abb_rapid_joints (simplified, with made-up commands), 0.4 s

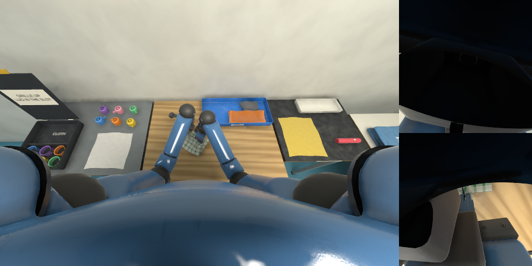R joints -27 8 102 9 -110 -28, 419 -8 886, -7 13 -99, 84 -52 -13, 3. L joints -22 11 100 -8 -111 -102, 475 84 896, 4 12 -99, -85 52 3, 2. Torso joints 721. Base. Head 0 63. Camera 92 -1 1627, 46 0 -89, 0 -100 0
T_ROB_R: MoveAbsJ [-26.6,8.1,102.1,9.3,-110.4,-28.1], v10, fine, tool0;
T_ROB_R: g_MoveTo 2.6;
T_ROB_L: MoveAbsJ [-22.4,11.4,99.7,-8.1,-111.3,-102.1], v10, fine, tool0;
T_ROB_L: g_MoveTo 2.3;
Set_torso [721.1];
Set_base [0.0,0.0,0.0];
Set_head [-0.1,63.0];

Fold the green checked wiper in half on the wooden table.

T_ROB_R: MoveAbsJ [-18.8,15.5,82.6,17.2,-109.5,-34.5], v200, fine, tool0;
T_ROB_R: g_MoveTo 0.2;
T_ROB_L: MoveAbsJ [-21.9,26.9,66.7,-5.2,-111.5,-101.8], v400, fine, tool0;
T_ROB_L: g_MoveTo 0.0;
Set_base [0.1,0.0,0.0];
Set_head [-0.2,62.9];
